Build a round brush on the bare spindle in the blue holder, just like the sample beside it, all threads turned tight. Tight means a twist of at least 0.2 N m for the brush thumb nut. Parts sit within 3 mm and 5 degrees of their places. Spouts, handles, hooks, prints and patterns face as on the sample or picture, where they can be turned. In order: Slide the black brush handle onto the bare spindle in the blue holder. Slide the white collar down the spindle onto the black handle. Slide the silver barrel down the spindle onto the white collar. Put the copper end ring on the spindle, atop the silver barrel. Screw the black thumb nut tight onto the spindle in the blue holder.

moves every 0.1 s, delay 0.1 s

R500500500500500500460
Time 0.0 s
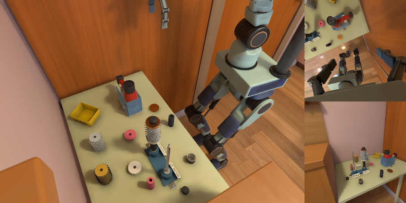C549 R503608462500600499467500594138e590529449

R501507492500497501460
R504517481499493503460
R506526471498489505460
R508532464497487506460
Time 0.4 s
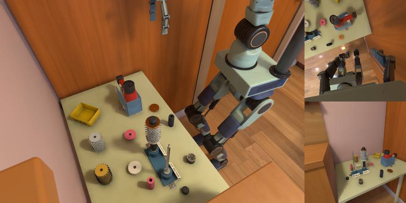C549 R505615454496600498458500591099e593529449

R508535461496485507460
R508535461496485507467
R508534461495485506500
R508535460495485506500
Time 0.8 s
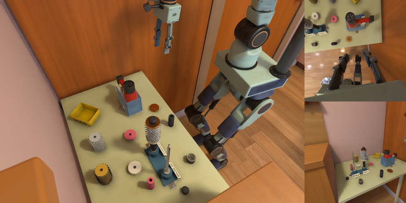C549 R508631437487599490439500579052e598528450

R508536460495485506500
R509535461494485505500
R508536461494485505500
R508536461494485505500
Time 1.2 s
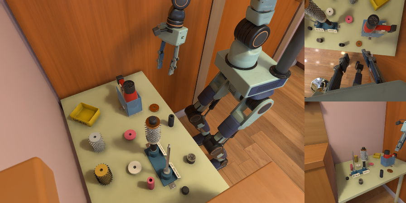C549 R512647419483596479422500563052e594529447

R508537462493485504500
R508537463493485504500
R507538464493485503500
R507540465493485503500
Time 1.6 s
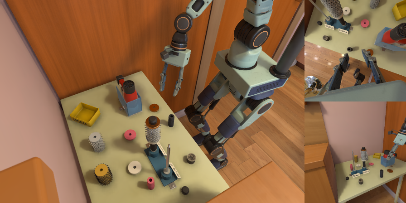C549 R516663403484593467410500544052e582531441

R506538471494488503500
R504532480496493502500
R502522488
R500509495
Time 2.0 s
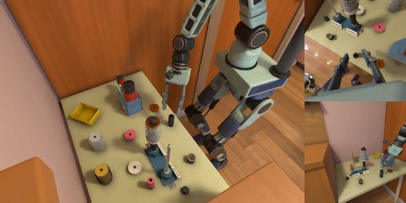C549 R518678394486591460405500532052e566537438

R500500499499500500500
hold
R499500500
hold
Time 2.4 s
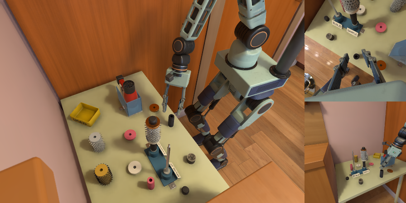C549 R518678393486590459405500532052e566537438

hold
R499500500
hold
hold
R500502500
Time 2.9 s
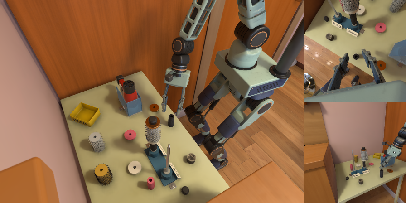C549 R518678393486590459405500532052e566537438

R501512500
R502523501e477512500
R502529501e472516499
R501529501e472518497
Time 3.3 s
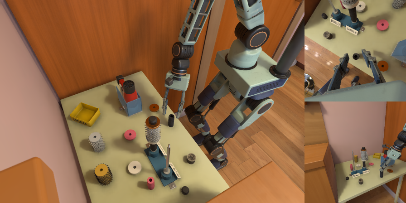C549 R518686394486590459405500532052e557542438

R501522501499500500500
R500514500
R500507500500500500500
R500502500
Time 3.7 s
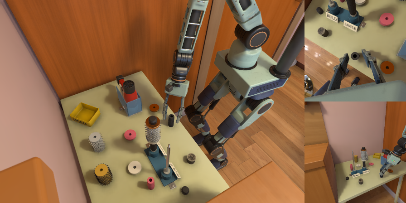C549 R518694394486590459405500532052e550547436

hold
R500499500500500500460
R500500500500500500460
R500500500500501500460
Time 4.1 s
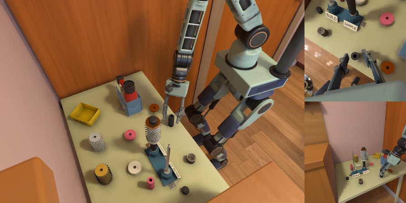C549 R518693394486590459405500533045e550547436

R500500500500500500460
R500500500500500500467
hold
hold
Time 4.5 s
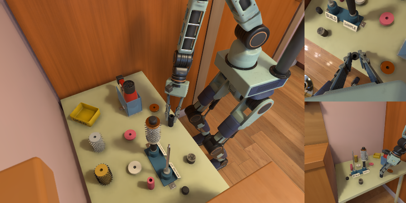C549 R518694394486590459406500533025e550547436

hold
hold
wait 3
R501500500
hold
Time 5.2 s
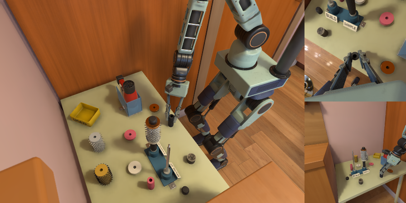C549 R518694394486590459406500533024e551547436

hold
hold
R500488499
R500474498500502500500
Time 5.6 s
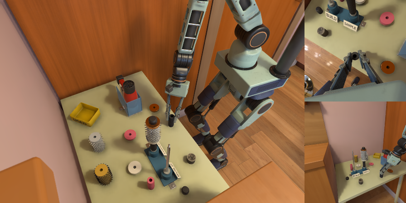C549 R518691393486590459406500533024e552545437

R499462496500507500500
R498455492500511500500
R498455487500512500500
R498458484500513500500
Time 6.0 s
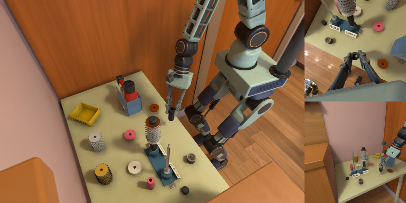C549 R518675391481590461410500544024e566537439

R496460481500513500500
R496462478500512500500
R496464475500512499500
R496466473500512499500
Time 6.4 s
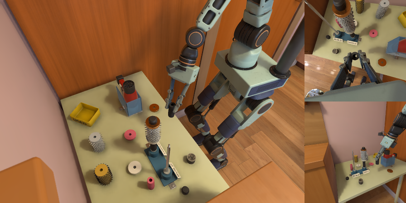C549 R517656381474590465421500561024e588530437

R496467470500513500500
R495466465500514501500
R495467462500514500500
R494469460500514500500
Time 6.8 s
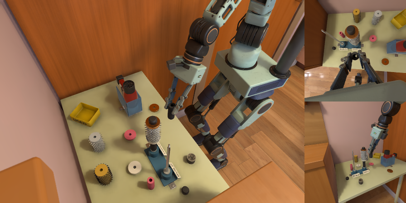C549 R515641366468590472434500575024e592530435

R494470458499514500500
R494472457499514501500
R494473457499514501500
R495475456499514500500
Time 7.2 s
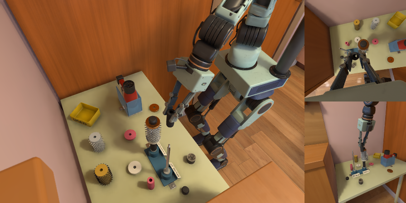C549 R513628347462590479452500588024e591533424

R495479456499513500500
R495492462500509500500
R496504473500504500500
R498506486499501501500
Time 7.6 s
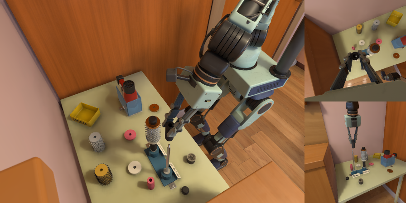C549 R511624331460591485465500594024e588538410

hold
R500499501499500500500
hold
R500501500
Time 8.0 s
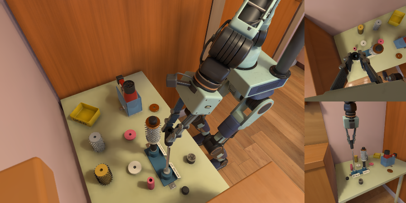C549 R511624330460590484465501594024e589539410

R502505500
R502509501
R501511501
R501513501
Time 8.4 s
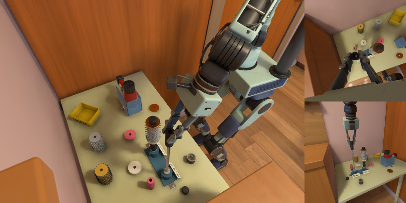C549 R511627330460590484465501594024e589539409

R501518500
R500523500
R500531500e501506488
R499537500
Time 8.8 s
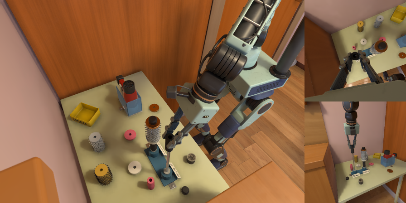C549 R511636330460590484465501594024e588540407

R500540499
R500541500
R500541500499500500500
R500540501
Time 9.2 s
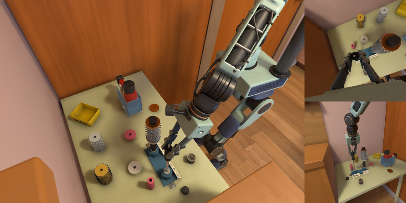C549 R511656330460590484465501594024e586546398

R500540501
R501541500
R501538500
R500534500
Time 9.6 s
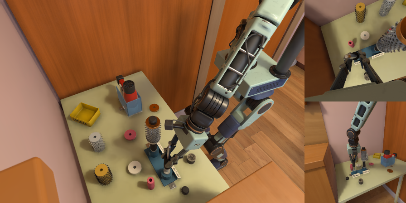C549 R511674330460590484465501594024e584553390

R500523500
R500512500
hold
R500501500
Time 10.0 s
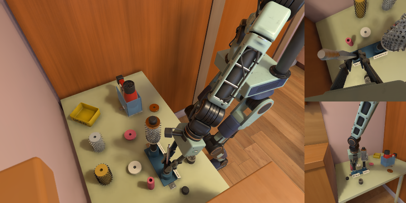C549 R511680330460590484465501594024e583557387

hold
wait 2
R500500500500500500520
hold
hold
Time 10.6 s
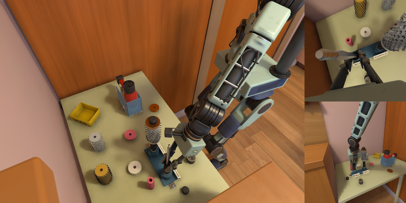C549 R511680330459590484465501594024e583556387

hold
hold
hold
hold
hold
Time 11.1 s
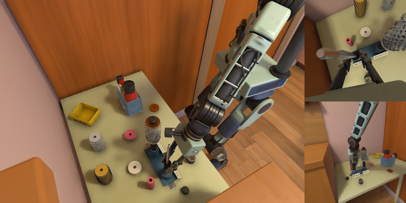C549 R511681330459590484465501594038e583556387

hold
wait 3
R498486499501501499500
R494472498502501496500
R483468495503502491500
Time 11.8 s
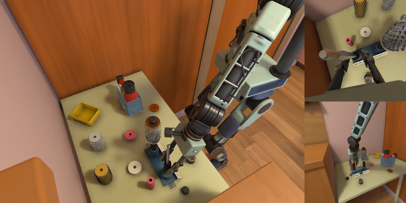C549 R511676330460591485466501594044e582554390

R471474492505503486500
R460486491505504484500
R456497496505504483536
R456503508505504484500
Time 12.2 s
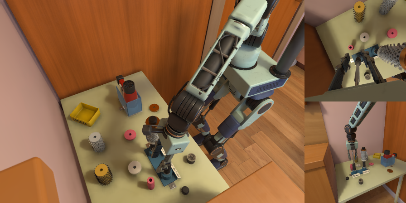C549 R500667327476597492470500595044e567559391

R458505518504503485500
R468517521502502489500
R475531520501502493500
R484543513
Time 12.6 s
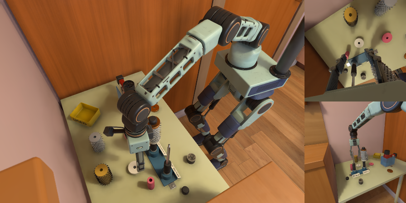C549 R481672334499600499474500597080e544583391

R491547508
R496543504
R498534501
R499518500
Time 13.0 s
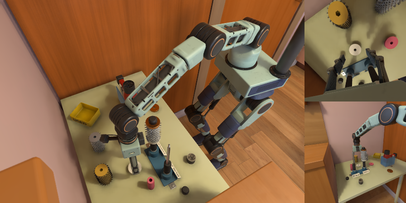C549 R478691337501600500475500597080e540593391

hold
hold
hold
hold
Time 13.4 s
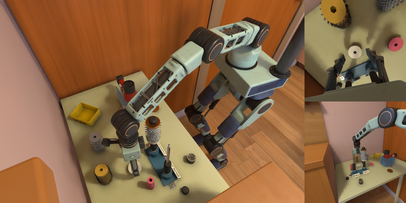C549 R477694337500600499475501597080e540593391

R500510499
R501519499
R501520500
R500514500
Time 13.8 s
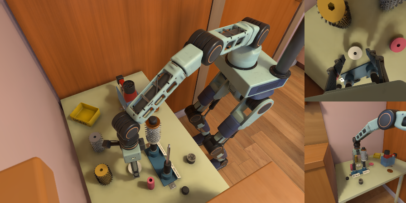C549 R477698337500600500475500597080e539596390

hold
R500503500
hold
R500500500500500500460
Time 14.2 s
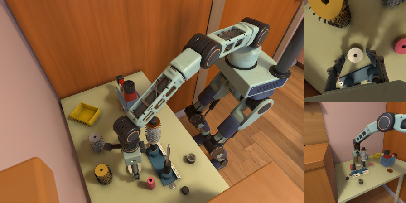C549 R477702337500600499475501597080e539598390

R500500500500500500460
R500500500500500500460
R500500500500500500460
R500500500500500500460
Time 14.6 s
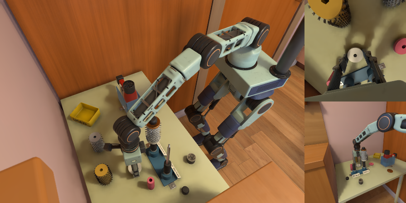C549 R477702337500600499475501597055e539598390

R500500500500500500490
R500500500500500500490
R500500500500500500490
hold
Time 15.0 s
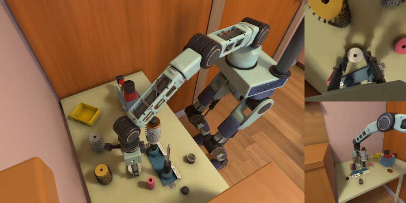C549 R477702337500600499475501597054e539598390

hold
R500487500
R501473500
R504459499
R507452499
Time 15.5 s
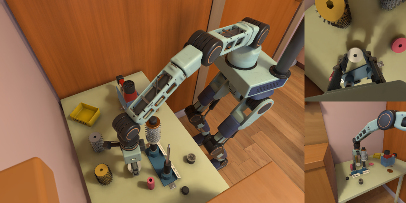C549 R478697337500600499475501597054e540594390

R510448498501498499500
R512447498501495499500
R514450497500490500500
R517450496500485500500
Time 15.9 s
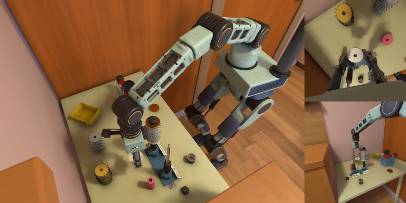C549 R482672336500600499470500595054e546576393

R519451496500483500500
R520451495501483499500
R522451495501483499500
R523453495500483499500
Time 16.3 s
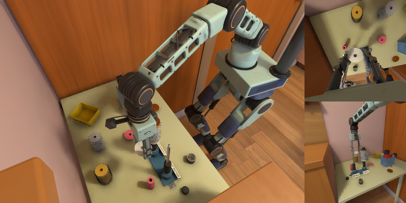C549 R491650334500600500447500585054e553566397

R525454495500483500500
R527457494500484500500
R532465493500483500500
R532479493501485499500
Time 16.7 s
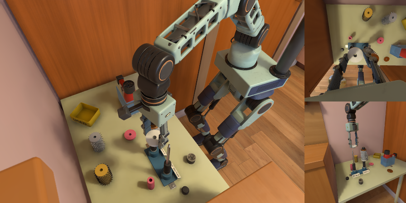C549 R503630332499600499427500568054e560556400

R522502495501490499500
R510521498500494500500
R502519499
hold
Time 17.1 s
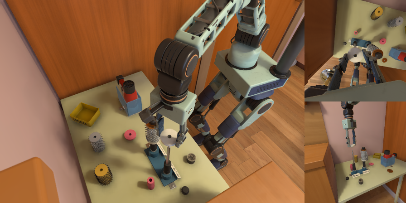C549 R511633330500600500418500557054e563554401

R500501500
R500500500
R500501500
R500505500
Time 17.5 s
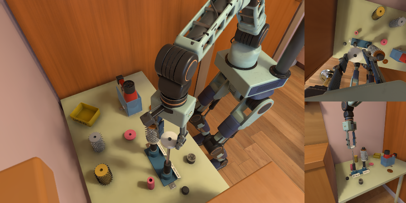C549 R511633330500600499418500557054e563554401

R500509500
R500511500
R500513500
R500517500
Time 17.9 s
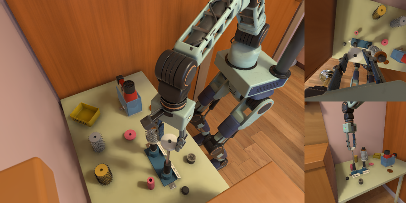C549 R511637330500600499418500557054e563554400

R500523500
R499530500
R500538500
R500541500
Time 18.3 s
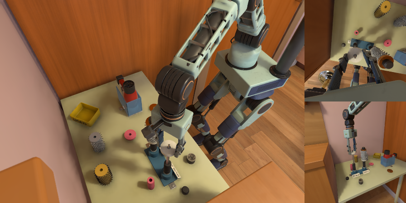C549 R511649330500600499418500557054e561556399

R500540500500500500500
R500537500
R500534500
R500524500
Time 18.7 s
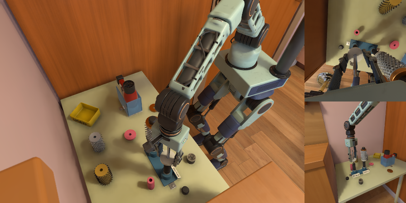C549 R511666330500600500418500557054e559561396

R500513500
R500504500
hold
hold
R500501500500500500518
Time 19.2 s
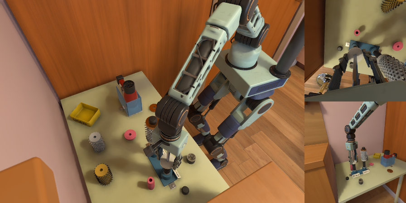C549 R511671330500600499418500557054e557564394

hold
hold
hold
hold
